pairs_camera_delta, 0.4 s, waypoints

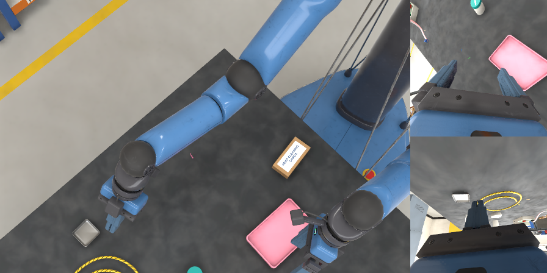R -213 204 1242, -33 71 62, 85 52 -13, 2. L 197 270 1167, -46 59 67, 27 -62 73, 94. Base. Camera 1312, 0 -33 -94

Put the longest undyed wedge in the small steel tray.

R: position x=-59 y=+10 z=+17 rotation rx=-5.6 ry=+2.0 rz=+12.2 grip=+4 | L: position x=+0 y=+0 z=+0 rotation rx=+0.2 ry=+0.7 rz=-0.3 | base forward=+0 left=+0 turn_left=+0.0
